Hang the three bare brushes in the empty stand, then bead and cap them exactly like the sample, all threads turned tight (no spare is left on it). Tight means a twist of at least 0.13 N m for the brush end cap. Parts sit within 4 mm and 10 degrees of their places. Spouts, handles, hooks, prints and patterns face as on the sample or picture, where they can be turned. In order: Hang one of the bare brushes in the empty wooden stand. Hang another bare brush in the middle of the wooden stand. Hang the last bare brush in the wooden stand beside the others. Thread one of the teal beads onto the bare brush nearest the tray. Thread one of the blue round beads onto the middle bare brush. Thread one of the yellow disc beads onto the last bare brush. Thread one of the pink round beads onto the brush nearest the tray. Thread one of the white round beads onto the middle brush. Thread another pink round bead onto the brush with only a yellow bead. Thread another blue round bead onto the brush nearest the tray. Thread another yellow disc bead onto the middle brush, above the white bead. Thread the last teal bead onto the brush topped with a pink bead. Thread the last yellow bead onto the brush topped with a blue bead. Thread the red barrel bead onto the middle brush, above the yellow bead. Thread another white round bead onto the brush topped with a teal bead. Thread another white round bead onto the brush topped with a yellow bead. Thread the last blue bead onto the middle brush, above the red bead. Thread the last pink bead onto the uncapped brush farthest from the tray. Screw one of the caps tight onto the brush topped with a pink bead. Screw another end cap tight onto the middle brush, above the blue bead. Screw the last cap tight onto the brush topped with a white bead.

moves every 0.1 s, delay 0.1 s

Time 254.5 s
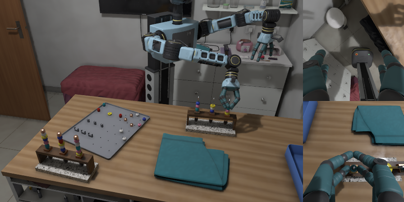C531 R594664505487575436402500519000t519493630i519506630m481515631r481485632e526610554 L656630585500600500422500438112t519566631i519434631m481434631r481566631e646595658

Ri500498499
Rt500497500i500502500m500498499r500502499
Rt500490501i500510501m500504500r500496500
Rt500485501i500516501m500507500r500492500
Rm500508500r500492500
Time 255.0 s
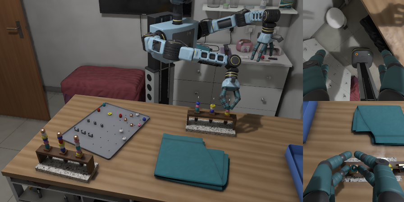C531 R594664505487576436402500519008t519487631i519511631m481517631r481483632e526610554 L656630585500600500422500438112t519566631i519434631m481434631r481566631e646595658

R499499502t500493500m500505500
R500498509
R502497518r500499500e503494503
R505495535
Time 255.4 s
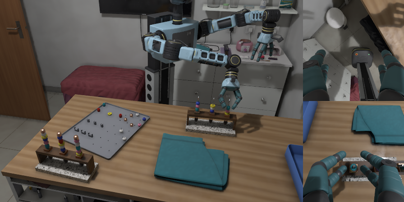C531 R594663507487576436402500519029t519477631i519522631m481523631r481477632e526610554 L656630585500600500422500438112t519566631i519434631m481434631r481566631e646595658

R503494550500501500500
R484496554500504500500
R459498549500508500500
R435501539501512500500
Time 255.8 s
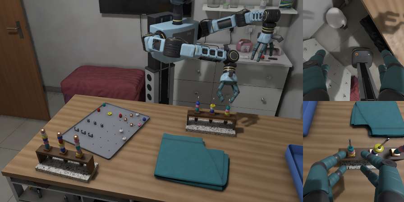C531 R591662522486575436402500522030t519477631i519523631m481523631r481477632e523606553 L656630585500600500422500438112t519566631i519434631m481434631r481566631e645595658

R420503531501514500500
R412505525501516501500e441495487
R409507521501517501500e439492492
R408509517501518501500e437495496
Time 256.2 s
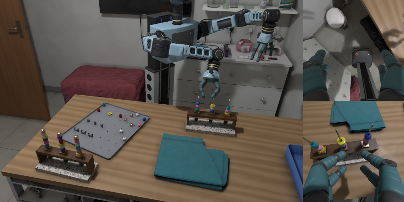C531 R566663530477576439407501536030t519477631i519523631m481523631r481477632e506604549 L656630585500600500422500438112t519566631i519434631m481434631r481566631e646595658

R407511512502519502500
R407514506502521502500
R407516501502522502500
R408517497501522502500
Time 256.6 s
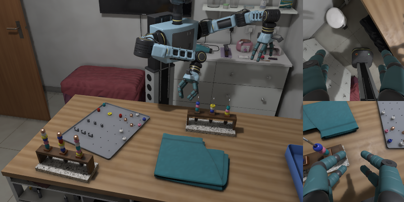C531 R541667533466576444414500552030t519477631i519523631m481523631r481477632e489605549 L656630585500600500422500438112t519566631i519434631m481434631r481566631e646595658

R408518496500522503500
R408518495499522503500
R408518495498522504500
R409518495498522504500
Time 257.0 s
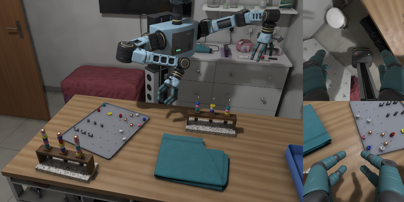C531 R509673530452575455431499572030t519477631i519523631m481523631r481477632e461615557 L656630585500600500422500438112t519566631i519434631m481434631r481566631e645595658

R409519495497522505500
R409519497496523506500e451525547
R409519499495523508500e460516546
R412518504495523510500e468506541
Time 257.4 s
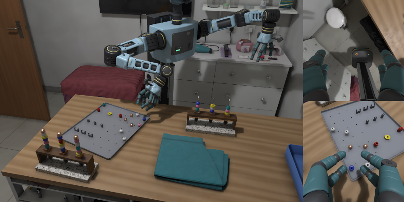C531 R481679529439572466450498586030t519477631i519523631m481523631r481477632e444624572 L656630585500600500422500438112t519566631i519434631m481434631r481566631e645595658

R417516510495522511500e476499535
R424515517495521513500e483493526
R431514523496520514500e488489519
R437514528496520516500e492487511
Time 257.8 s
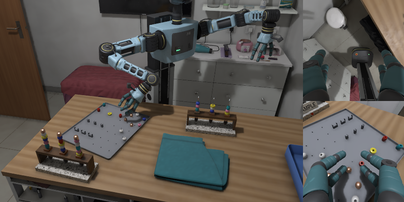C531 R456684533425562478471498596030t519477631i519523631m481523631r481477632e437623582 L656630585500600500422500438112t519566631i519434631m481434631r481566631e645595658

R443513529495519516500e496488505
R455511526496515514500e500488501 Le499499499
R467507520497511510500e502490498
R481504513498507506500
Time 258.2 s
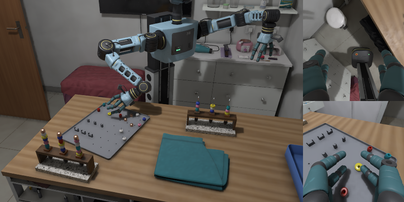C531 R441688541414549490488499599030t519477631i519523631m481523631r481477632e436619583 L656630584500600500422500438112t519566631i519434631m481434631r481566631e645595658

R490501507
hold
hold
hold
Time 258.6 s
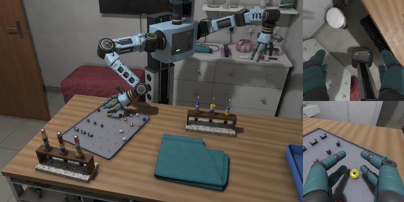C531 R438688542412547492491500600030t519477631i519523631m481523631r481477632e436618583 L656630584500600500422500438112t519566631i519434631m481434631r481566631e645595658

hold
hold
hold
R501499502
R502499502
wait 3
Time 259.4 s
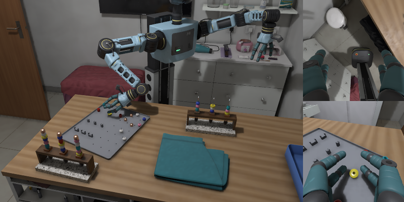C531 R439688542412547493491500600030t519477631i519523631m481523631r481477632e436618583 L656630584500600500422500438112t519566631i519434631m481434631r481566631e645595658

hold
R501506502
R501512502
R501517502
R501517502
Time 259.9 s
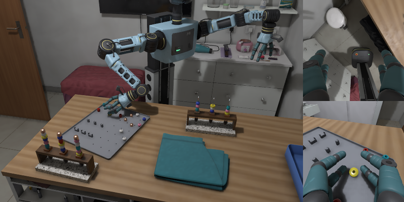C531 R439691542412547493492500600030t519477631i519523631m481523631r481477632e437619581 L656630585500600500422500438112t519566631i519434631m481434631r481566631e645595658

R501513502
hold
hold
hold
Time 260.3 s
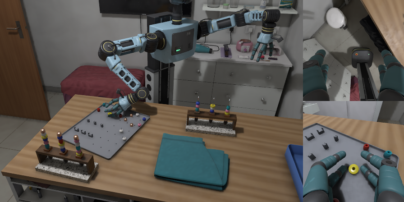C531 R439695543412547492492500600030t519477631i519523631m481523631r481476632e438620579 L656630585500600500422500438112t519566631i519434631m481434631r481566631e645595658

R500500501
Rr500501499
Rt500505500i500494500m500494500r500506499
R500500501500499500500
Rt500505500
Rt500505500i500494500m500493499r500505500
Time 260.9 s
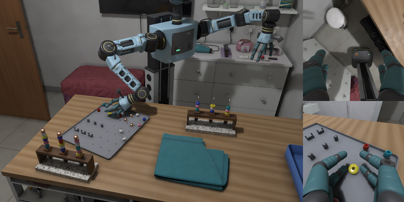C531 R439695543412547493491500600022t519481631i519519631m481522632r481480631e438620579 L656630585500600500422500438112t519566631i519434631m481434631r481566631e645595658

Rt500505500i500494500m500493499r500504500
Rt500505500i500494500m500493499r500504500
Rt500505500i500494500m500497499r500499500
Rt500505500i500494500r500499500
